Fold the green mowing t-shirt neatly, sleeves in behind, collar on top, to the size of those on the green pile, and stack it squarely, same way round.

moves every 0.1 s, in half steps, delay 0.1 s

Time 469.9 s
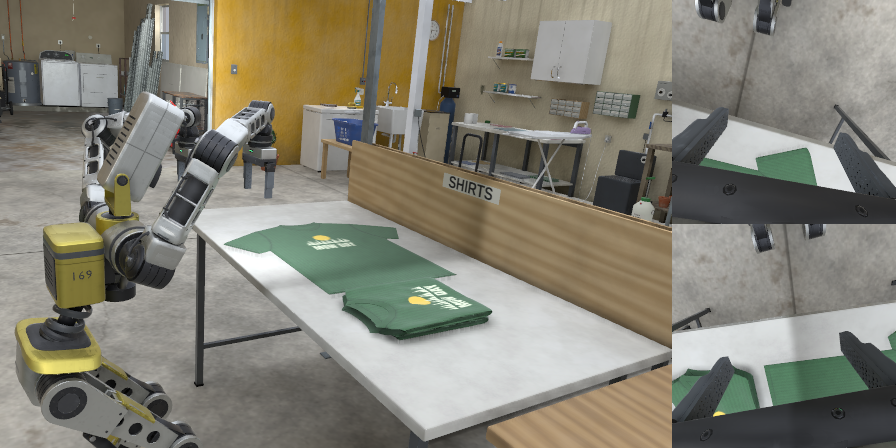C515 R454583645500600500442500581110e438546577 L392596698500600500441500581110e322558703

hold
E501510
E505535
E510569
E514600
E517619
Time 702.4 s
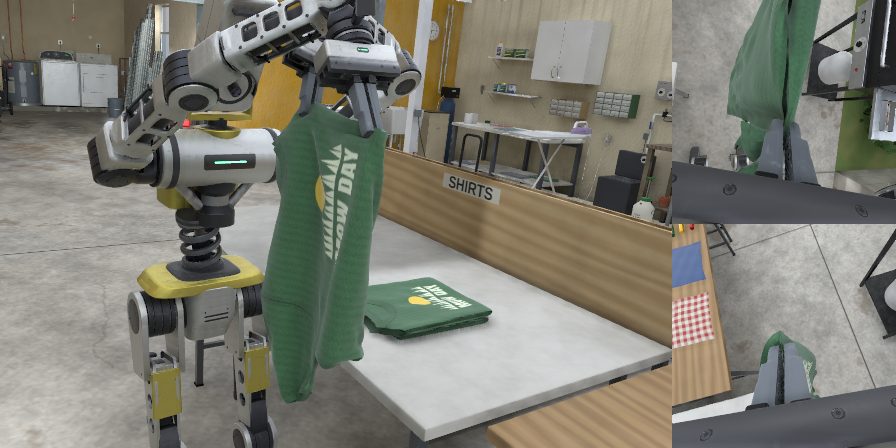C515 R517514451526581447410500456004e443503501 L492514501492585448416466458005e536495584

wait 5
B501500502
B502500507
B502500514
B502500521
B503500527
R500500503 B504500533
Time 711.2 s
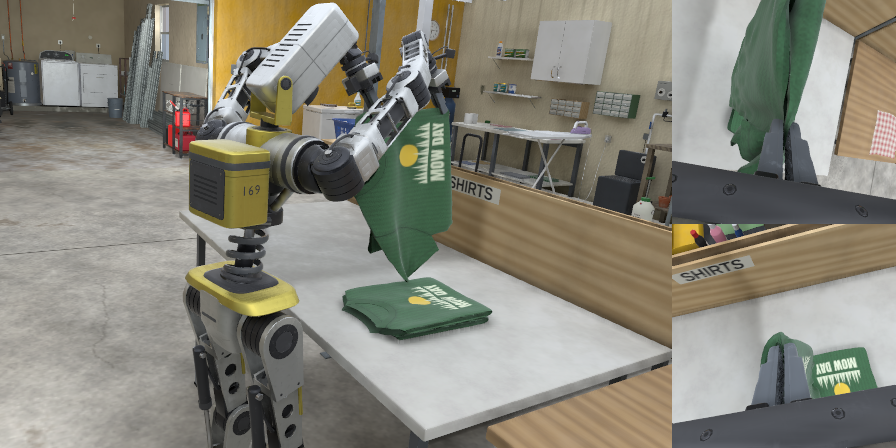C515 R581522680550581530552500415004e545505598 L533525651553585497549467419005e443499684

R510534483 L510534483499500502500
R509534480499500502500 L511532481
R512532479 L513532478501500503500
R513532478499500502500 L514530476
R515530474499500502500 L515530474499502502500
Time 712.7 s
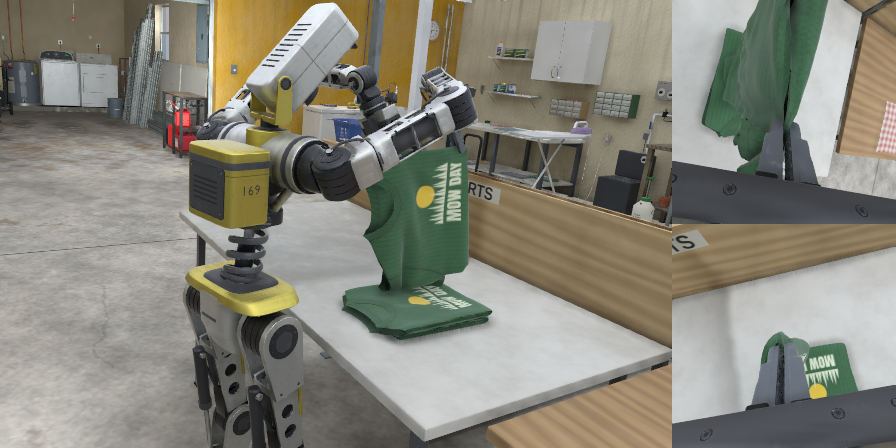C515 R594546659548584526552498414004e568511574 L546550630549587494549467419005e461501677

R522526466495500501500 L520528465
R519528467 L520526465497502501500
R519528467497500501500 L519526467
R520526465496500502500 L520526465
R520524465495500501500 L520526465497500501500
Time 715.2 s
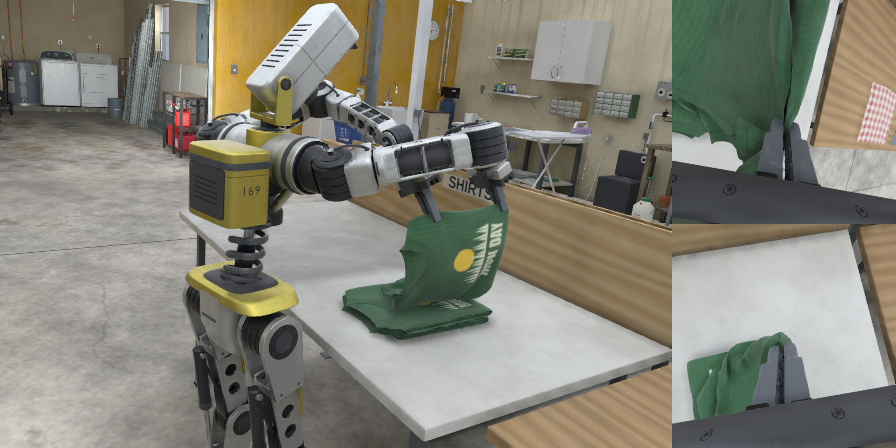C515 R617576621547587513551485415004e579525543 L569579592550585481546455423005e492516653

hold
hold
hold
R500500500 L500500500
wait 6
R500498496497500501500 L499498497498500499500
R502498492 L499498495
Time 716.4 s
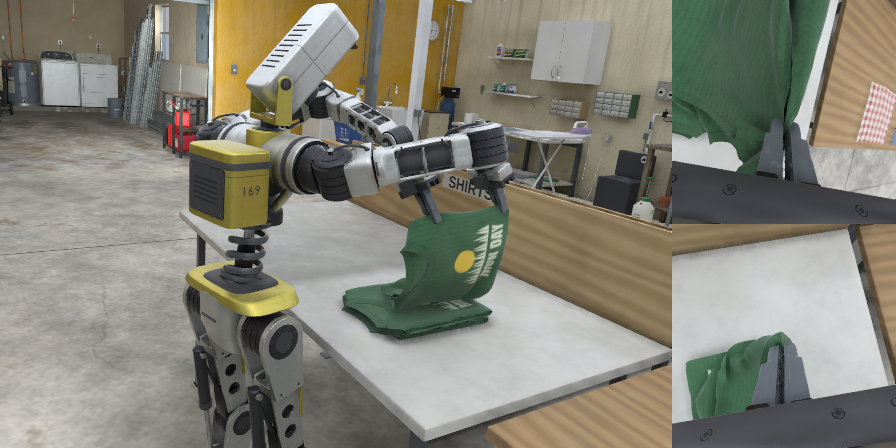C515 R617576621547588513551485415004e579526543 L569580592550584480546455424005e493517653

R503496488 L498496492497500498500
R501494482498500499500 L498494487495500497500
R500494479 L499494486495500497500
R500494479498500499500 L499494486495500497500
R503494479 L499494486495500497500
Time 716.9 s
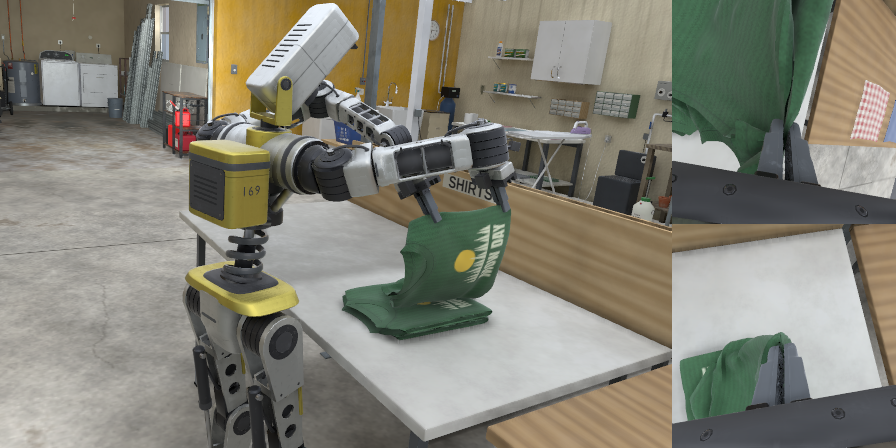C515 R617575617547588511551484416004e578526540 L569579589551583478545452425005e493516653

R503494479497500501500 L499494486495500497500
R501494478496500500500 L497494485495500497500e500490493
R501492478 L497494485495500497500
R501494478 L497494485
R503494479498500499500 L497494485495500497500
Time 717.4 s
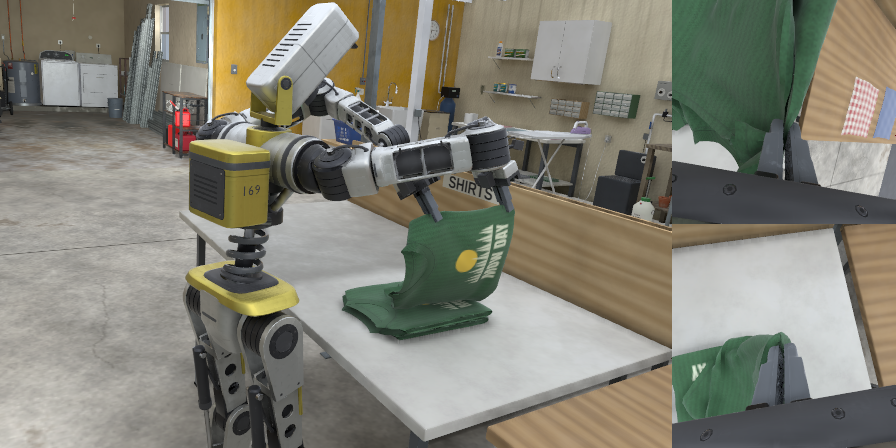C515 R618573611547588510551482416004e578526535 L568578585554580474544447427005e492515651

R503494479496500500500 L499494486495500497500
R502494480 L500494488495500497500
R501496487 L499496490
R502496489 L500498493
L500498496498500499500
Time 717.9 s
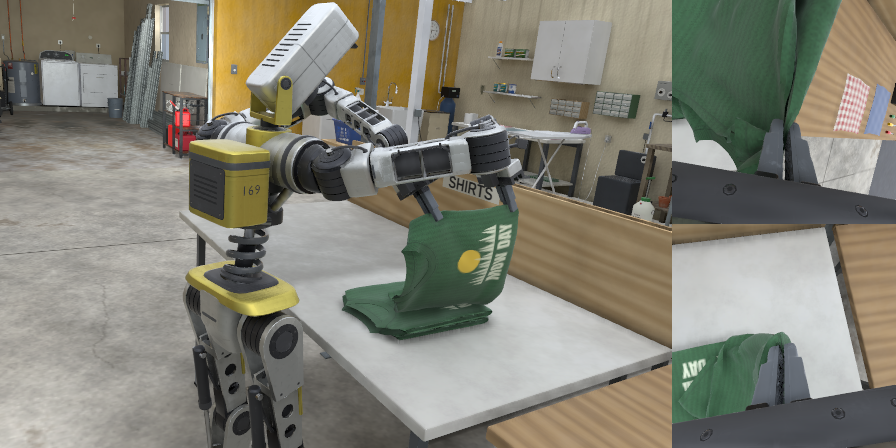C515 R618572606547588508551480416004e577526531 L568576582555578471543444429005e492514650

hold
L499500502
hold
hold
hold
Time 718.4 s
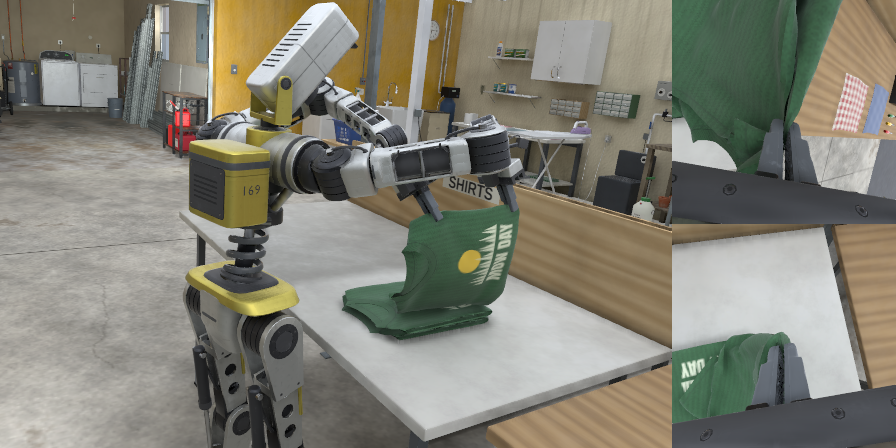C515 R619572606547588508551480416004e577526531 L568576581555578471542443429005e492514650

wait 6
L500496500
L500490500
R499498502499500497500 L500486500500498500500
L500484500
R499498502501500498500 L498484499
L500484500499500497500
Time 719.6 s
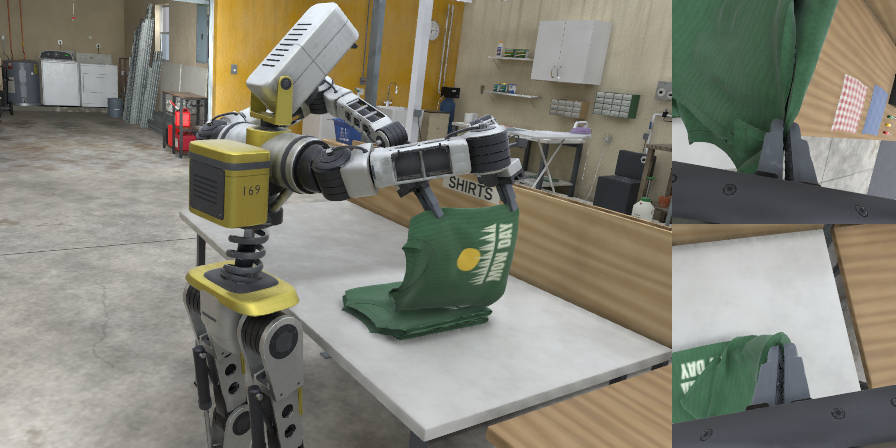C515 R618572606548587508551480416004e577526531 L568574581556578472543444429005e492513650

R499498502 L500484500
R497498501 L500484500501498498500
R497498501501498498500 L500486500
R500498500 L501490498
L501494498
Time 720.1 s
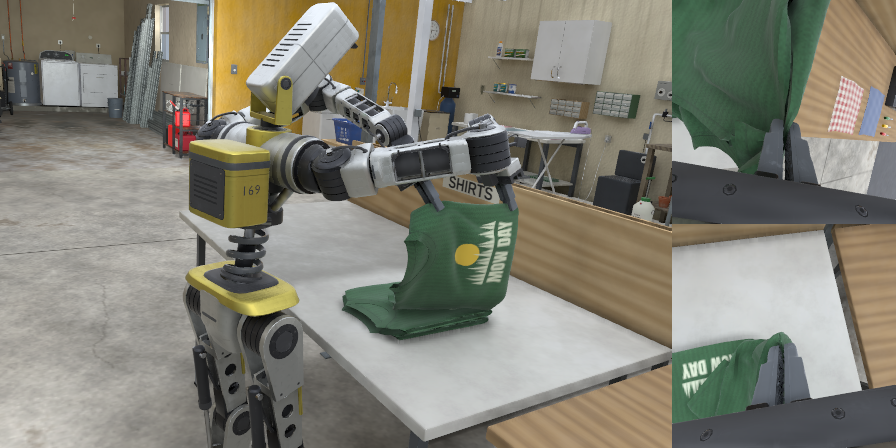C515 R618571606548587509551480416004e577526531 L568570582557578472543444429005e491511650

hold
hold
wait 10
R499502502 L500502500
R499504502 L499504502
R499510502 L499510502
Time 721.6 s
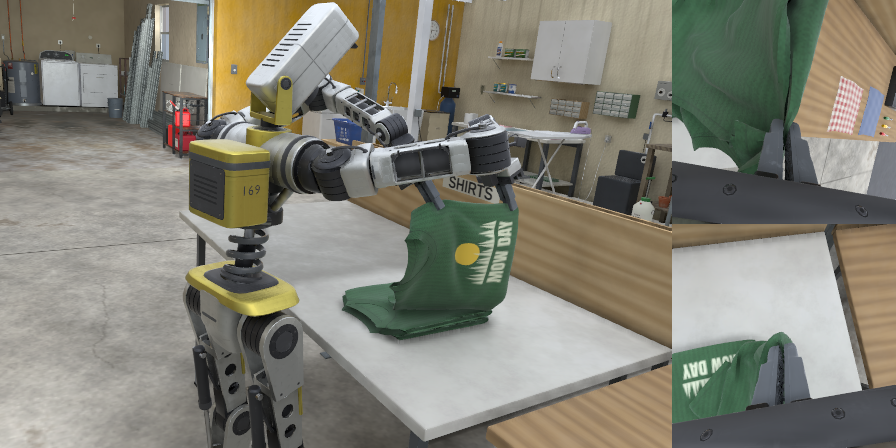C515 R618571606548587509551480416004e577526531 L568570581557578472543444429005e491511650

R501514503 L501514503
R501520505 L501522503
R499522509 L501526505499502502500
R498526511 L500528507
R497530512 L498530511
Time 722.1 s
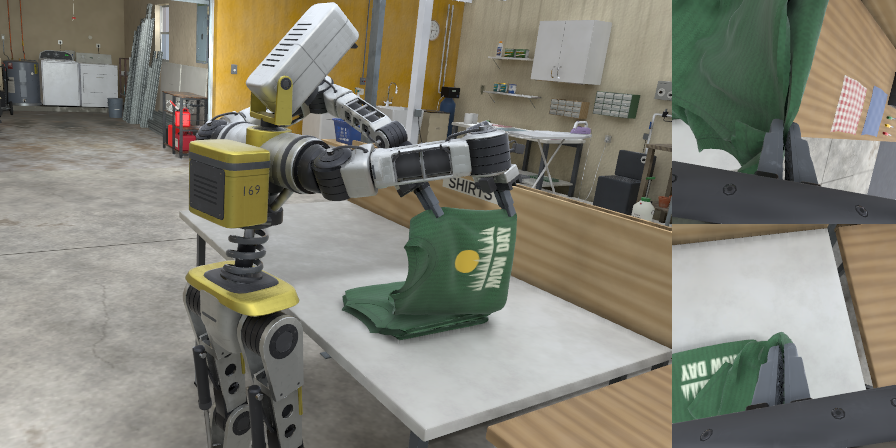C515 R618576608548587509551480416004e578528532 L568575582556578472543444429005e492513651

R496532514499502502500e503498518 L497534512
R495532516 L497534512
R493532519498500499500 L497536517497500501500
R492534521 L494536518
R489534526 L492534521
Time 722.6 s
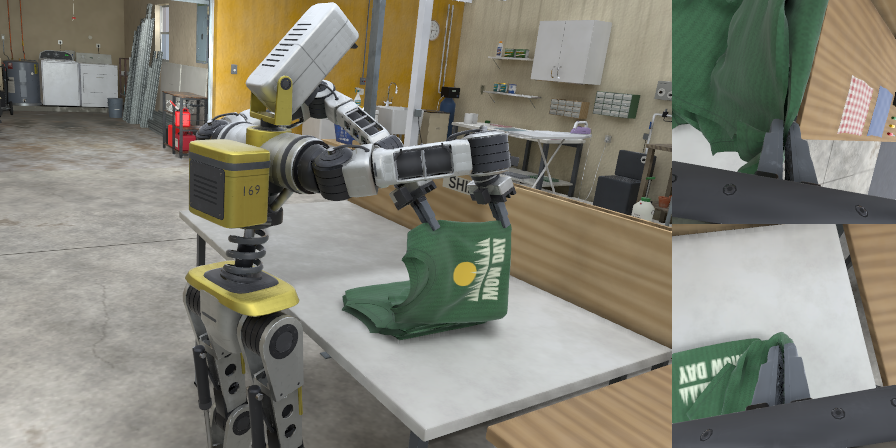C515 R617585612548587508551479416004e579528536 L568584586556578471543443430005e493517653

R488534528498500499500 L490534524499502502500
R486532531 L487534530
R487532534497500498500 L487532534
R483532537 L485532533497500501500
R482532536 L485532533e490508524
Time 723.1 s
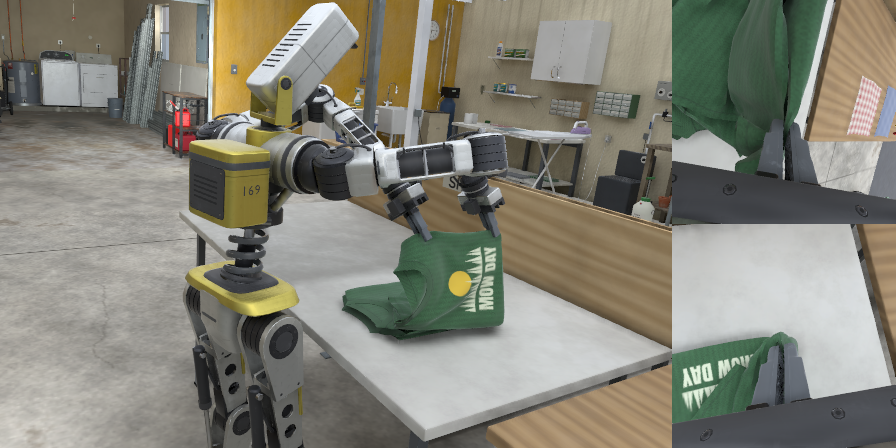C515 R613594620549587506550477417004e580530545 L565593593555578470542443430005e491520659

R483530537498500499500 L484530535e489506523
R483530537 L483530534e487506527
R482532536497498498500 L483532534497502501500e488514528
R482530536 L483532534
R481530533498500496500 L484532532
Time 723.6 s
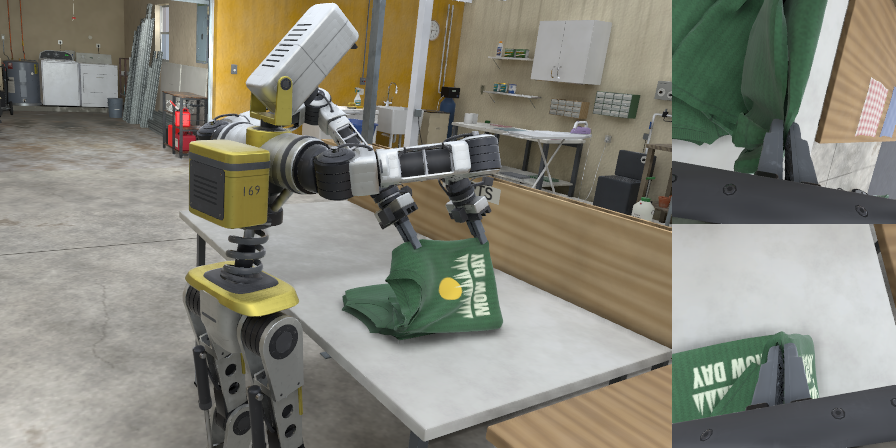C515 R609602630550587505551475417004e580533557 L560601602554578468542442430005e489522666

R482530531498500496500 L483532529496500500500
R482532531497500498500e492508546 L485530530
R483530534497500498500 L482530531497500498500
R483528534497500498500 L482530531497502498500
R481530533497500498500 L482532531494500499500
